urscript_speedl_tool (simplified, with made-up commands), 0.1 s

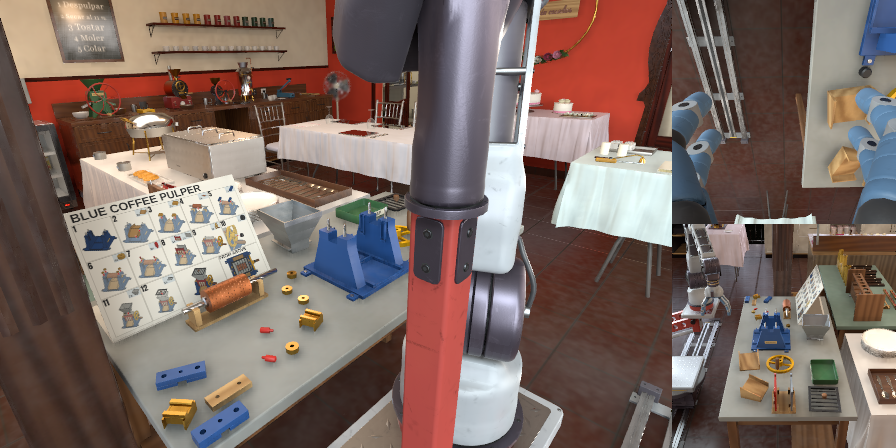R 329 292 867, 4 100 4, -71 0 71, 120, tips 18 -68 147, 18 68 147, -18 68 147, -18 -68 147. Base. Camera 550, -1 38 92, 100 3 0

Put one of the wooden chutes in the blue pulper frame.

speedl(in_tool([-0.043, 0.097, 0.095, -0.04, -0.03, 1.47]), a=5)
rq_move(12)
set_thumb([0.000, 0.000, 0.000])
set_index([0.000, 0.000, 0.000])
set_middle([0.000, 0.000, 0.000])
set_ring([0.000, 0.000, 0.000])
set_base([0.000, 0.000, 0.00])
